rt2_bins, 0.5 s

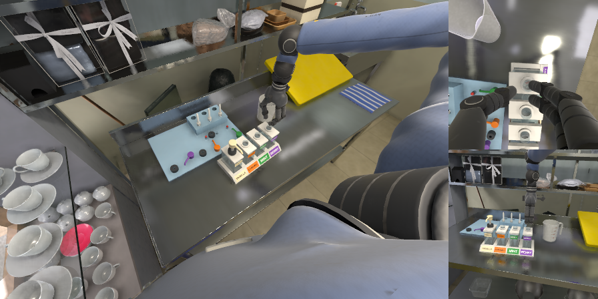R 621 -505 200, 1 0 -100, -97 -24 -1, 22, tips 0 -24 177, 15 19 178, -15 22 178. Head -24 53. Camera 122 -40 807, 55 -23 -80, -40 -92 0

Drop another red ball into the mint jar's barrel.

0 186 173 124 128 128 67 212 128 128 128 128 129 128 128 128 128 128 128
